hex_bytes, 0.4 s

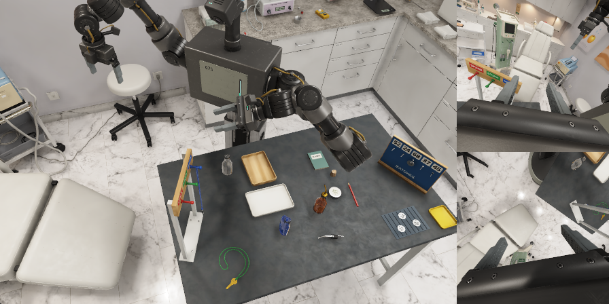R -438 757 957, 0 100 0, 89 0 -45, 110. L -38 774 746, -94 34 1, -5 -15 99, 57. Base. Camera 2227, -1 78 62, 100 1 0

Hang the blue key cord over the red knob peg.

80080080080080080000055761AA0DA995AC76DBA1800800800
